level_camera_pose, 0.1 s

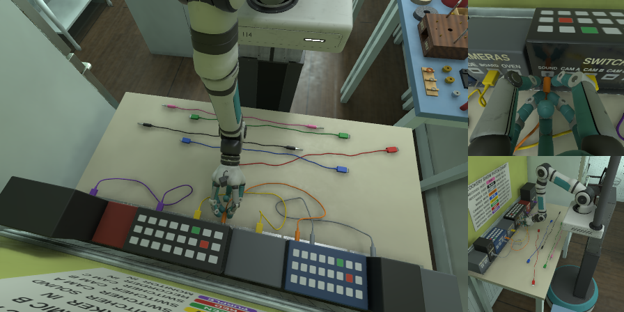R -73 673 118, -13 52 -84, -52 69 51, 24, tips 0 -28 146, 27 -9 147, 3 11 145, 12 -17 93, -9 -1 146. Base. Camera 735, -6 91 41, 100 7 0
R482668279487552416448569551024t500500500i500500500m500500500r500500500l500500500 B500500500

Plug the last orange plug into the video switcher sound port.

R481668276487551415448569550009i500500499m494490494l511504494
